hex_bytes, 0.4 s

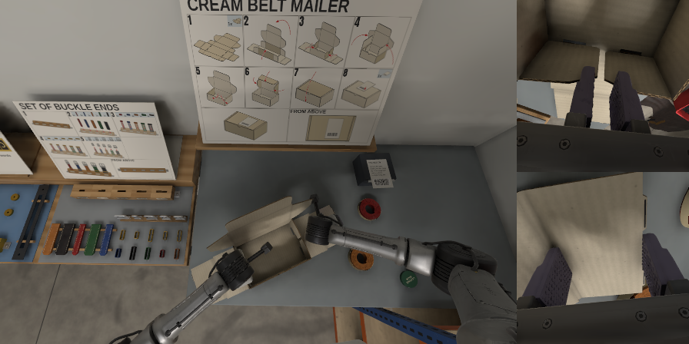R 257 852 124, 45 87 20, 80 -49 35, 72. L -55 804 -16, 1 100 1, 40 0 -92, 19. Base. Head -8 69. Camera 887, 0 93 36, 100 0 0

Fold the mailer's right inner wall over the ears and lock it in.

7FE93775E8F77EF7E0742800800800800800800C85800800800800800
